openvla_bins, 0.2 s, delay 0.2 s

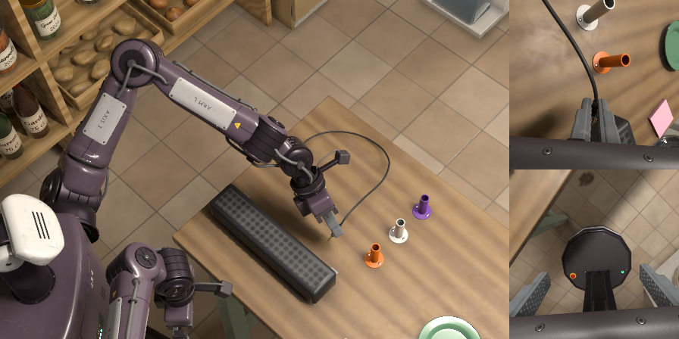R -130 280 1633, 7 50 86, 0 86 -50, 110. L 171 125 1785, 46 73 51, 21 47 -86, 7. Camera 1697, -7 -50 -86

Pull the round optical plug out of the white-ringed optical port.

128 128 128 128 128 128 255 136 128 120 145 150 119 0
